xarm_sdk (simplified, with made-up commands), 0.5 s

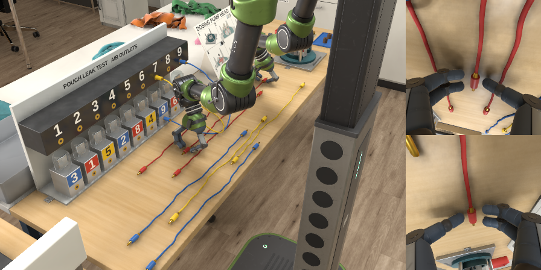R 390 -534 6, 13 -31 -94, 99 -2 14, 28, tips 0 -23 129, 12 22 130, -12 22 131. L 404 81 6, 14 30 -94, -99 2 -14, 28, tips 0 23 129, 12 -22 130, -12 -22 131. Base. Camera -337 1098 971, 45 -68 -58, -85 -53 -2
right.set_servo_cartesian([390.1, -533.9, 5.6, 171.6, 17.9, 86.2])
right.set_gripper_position(190)
right.move_thumb(0.0, -23.2, 129.5)
right.move_index(11.5, 22.1, 130.5)
right.move_middle(-11.5, 22.0, 130.7)
left.set_servo_cartesian([403.7, 80.5, 5.6, -171.4, 17.6, -88.6])
left.set_gripper_position(190)
left.move_thumb(0.0, 23.3, 129.4)
left.move_index(11.5, -22.4, 130.5)
left.move_middle(-11.5, -21.7, 130.7)
base.move(0.0, 0.0, 0.0)

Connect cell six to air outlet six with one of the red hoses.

right.set_servo_cartesian([389.9, -533.6, 2.3, 171.6, 17.9, 86.3])
right.set_gripper_position(122)
right.move_thumb(0.0, -17.9, 129.4)
right.move_index(11.5, 17.1, 130.5)
right.move_middle(-11.5, 17.0, 130.7)
left.set_servo_cartesian([403.5, 80.8, 2.8, -171.5, 17.7, -88.6])
left.set_gripper_position(123)
left.move_thumb(0.0, 18.0, 129.2)
left.move_index(11.5, -17.4, 130.5)
left.move_middle(-11.5, -16.7, 130.7)
